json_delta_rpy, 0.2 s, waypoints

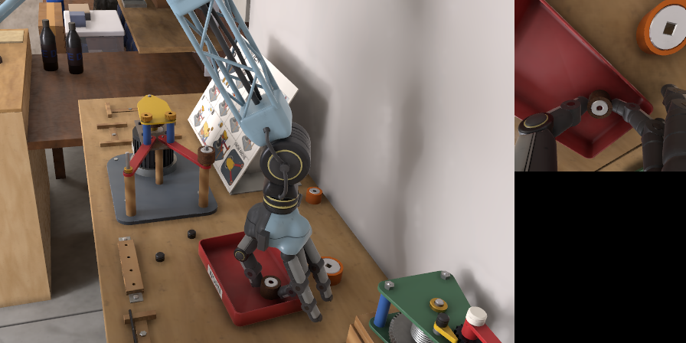R 485 -479 870, 0 0 -100, 9 -100 0, 31, tips 0 -29 175, 30 100 174, 0 25 178, -30 102 174. Camera -220 -833 1572, 75 43 -51, 53 -84 7

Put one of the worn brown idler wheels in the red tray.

{"arm": {"position": {"x": 0.1, "y": 0.4, "z": -0.1}, "rotation": {"roll": 0.0, "pitch": -0.1, "yaw": -0.8}, "grip": 0.20, "thumb": {"thumb_x": 0.0, "thumb_y": -1.0, "thumb_z": 0.0}, "index": {"index_x": 0.0, "index_y": -0.1, "index_z": 0.1}, "middle": {"middle_x": 0.0, "middle_y": 0.7, "middle_z": 0.6}, "ring": {"ring_x": 0.0, "ring_y": 1.0, "ring_z": 0.0}}}
